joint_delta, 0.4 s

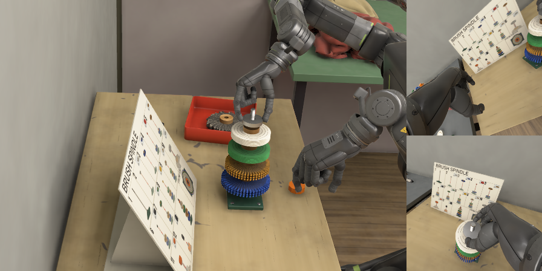R joints 120 25 -91 111 -110 64 -74, 490 70 235, 0 50 -87, 100 0 0, 29, tips 15 16 124, 14 75 125, 7 45 63, -10 43 56, -22 42 51. L joints 68 87 -23 127 87 -90 38, 394 365 242, 0 0 -100, -100 0 0, 36, tips 15 -12 124, 15 -81 125, 6 -44 74, -10 -40 66, -22 -39 59. Torso joints 174. Base. Camera 724 1479 1027, -7 -85 -51, -100 5 6

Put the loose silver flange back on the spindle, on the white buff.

R490500493506484496508485t501517497i502483497m500500500r500500500l501500500 L500499500499499500500499t500500500i500501500m500500500r500500499l500499500 B500500500
